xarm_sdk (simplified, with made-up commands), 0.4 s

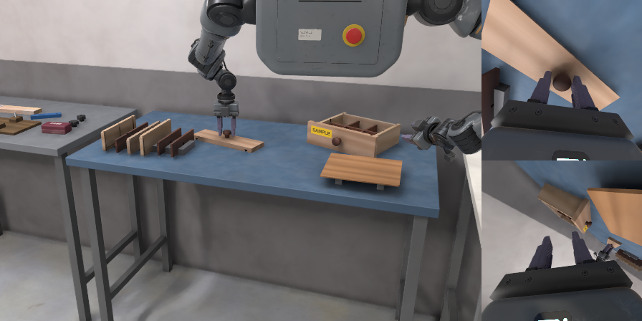R 356 -281 152, 90 33 -29, -44 59 -68, 40. L 588 373 43, 0 0 -100, 7 -100 0, 41. Base. Camera -1215 -4 654, 91 16 -37, 17 -98 -1
right.set_servo_cartesian([356.1, -280.8, 151.9, -113.3, 42.5, -86.0])
right.set_gripper_position(361)
left.set_servo_cartesian([588.0, 372.6, 42.8, 180.0, -0.1, 3.8])
left.set_gripper_position(371)
base.move(0.0, 0.0, 0.0)

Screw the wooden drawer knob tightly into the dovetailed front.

right.set_servo_cartesian([355.7, -280.8, 151.9, -113.3, 42.5, -86.0])
left.set_servo_cartesian([589.4, 372.1, 43.6, 179.9, -0.1, 9.5])
left.set_gripper_position(390)
